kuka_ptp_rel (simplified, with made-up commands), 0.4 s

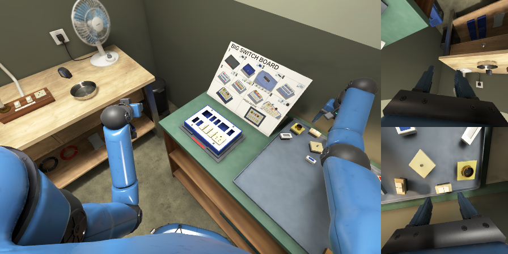R joints 23 57 44 -1 -96 12, 692 -475 87, 8 -5 -100, 57 82 1, 62. L joints 17 6 133 0 -87 0, 542 358 167, 75 23 -62, -30 95 0, 50. Torso joints 585. Base. Camera 103 15 702, 58 13 -80, 21 -98 0

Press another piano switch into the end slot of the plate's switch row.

R: PTP_REL {A1 0.18, A2 0.97, A3 -5.54, A4 -0.02, A5 4.25, A6 0.13}
L: PTP_REL {A1 -0.05, A2 -0.01, A3 0.02, A4 -0.05, A5 0.00, A6 0.02}
